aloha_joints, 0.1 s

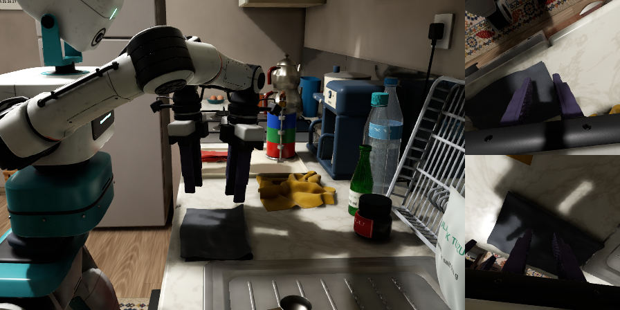R joints 119 18 -114 90 -58 81 41, 443 -75 82, -9 -3 -100, 36 -93 0, 37. L joints 112 18 -97 114 105 -80 74, 346 12 72, 6 -3 -100, 35 94 0, 37. Torso joints 335. Base. Camera 389 -973 446, 5 96 -29, 100 -5 0
[1.954, 0.309, -1.701, 1.994, 1.837, -1.396, 1.293, 0.29, 2.072, 0.318, -1.989, 1.571, -1.014, 1.422, 0.718, 0.29, 0.335, 0.000, 0.000, 0.000]

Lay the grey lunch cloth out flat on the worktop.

[1.952, 0.309, -1.713, 1.999, 1.828, -1.379, 1.400, 0.29, 2.058, 0.255, -1.993, 1.510, -0.994, 1.417, 0.817, 0.29, 0.335, 0.000, 0.000, 0.000]
